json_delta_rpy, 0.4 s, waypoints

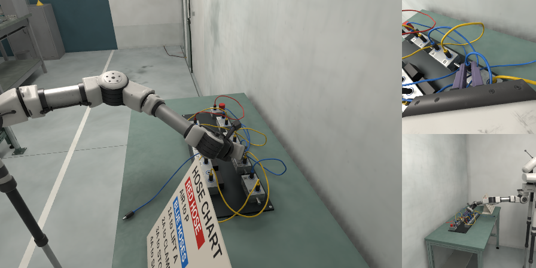R 986 -9 69, 64 53 -56, 65 -76 2, 12. Base. Camera 682 -739 648, 18 82 -55, 97 -23 -2

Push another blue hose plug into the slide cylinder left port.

{"arm": {"position": {"x": -0.8, "y": 0.0, "z": -16.0}, "rotation": {"roll": -0.4, "pitch": 0.7, "yaw": 0.0}, "grip": 0.00}, "base": {"forward": -0.1, "left": 0.1, "turn_left": 0.0}}
